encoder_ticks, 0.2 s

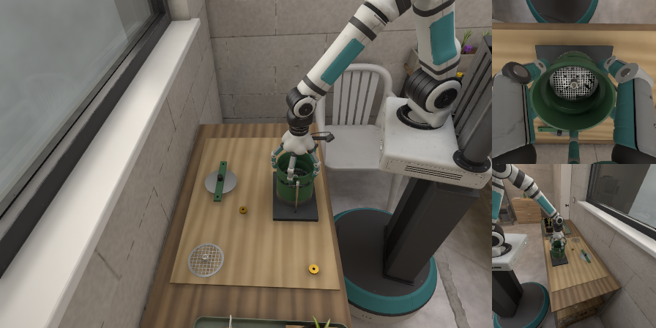R joints -32 17 124 0 39 -20, 420 226 180, 0 0 -100, 61 79 0, 124, tips 0 -71 147, 66 -22 146, 40 56 146, -42 57 147, -68 -22 146. Torso joints 728. Base. Camera 299 939 903, 28 -65 -70, -94 -33 -6
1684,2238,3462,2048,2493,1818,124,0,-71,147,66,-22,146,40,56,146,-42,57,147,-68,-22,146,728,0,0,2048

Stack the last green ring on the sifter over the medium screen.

1683,2237,3463,2048,2493,1819,110,0,-54,147,38,-12,144,24,33,144,-25,36,146,-40,-12,145,728,0,0,2048
